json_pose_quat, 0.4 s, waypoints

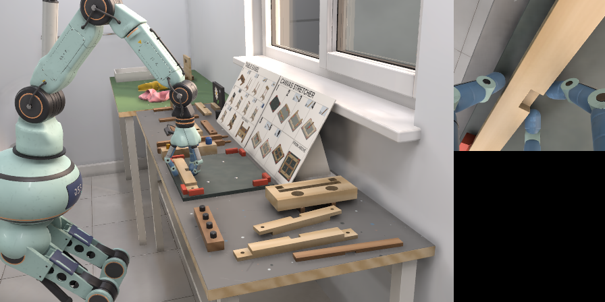R 428 -78 28, -2 -1 -100, 96 28 -3, 43, tips 0 -37 146, 20 16 144, -20 16 144. Base. Camera 601 -1543 585, -3 95 -32, 100 1 -5
{"arm": {"position": [0.428, -0.078, 0.028], "rotation": [0.007, -0.599, -0.801, 0.012], "gripper": 0.043, "thumb": [0.000, -0.037, 0.146], "index": [0.020, 0.016, 0.144], "middle": [-0.020, 0.016, 0.144]}, "base": [0.000, 0.000, 0.000]}

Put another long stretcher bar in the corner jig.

{"arm": {"position": [0.428, -0.078, 0.042], "gripper": 0.058, "thumb": [0.000, -0.038, 0.146], "index": [0.031, 0.019, 0.146], "middle": [-0.031, 0.019, 0.146]}}
